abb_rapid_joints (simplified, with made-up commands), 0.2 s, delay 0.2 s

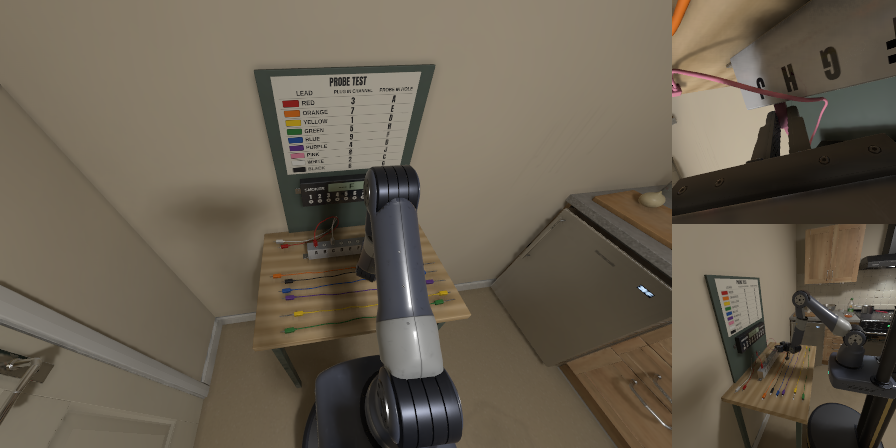R joints 3 60 107 -149 62 -6, 588 -124 941, 82 -49 -29, 51 86 0, 12. Torso joints 581. Base. Head -8 45. Camera 21 142 1609, 70 -10 -71, -14 -99 0
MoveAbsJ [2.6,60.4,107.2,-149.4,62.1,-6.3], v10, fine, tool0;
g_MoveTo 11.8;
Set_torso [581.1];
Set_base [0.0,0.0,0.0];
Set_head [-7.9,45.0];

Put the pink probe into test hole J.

MoveAbsJ [2.7,59.8,107.3,-149.2,60.8,-6.8], v20, fine, tool0;
g_MoveTo 0.0;
Set_head [-7.9,45.1];
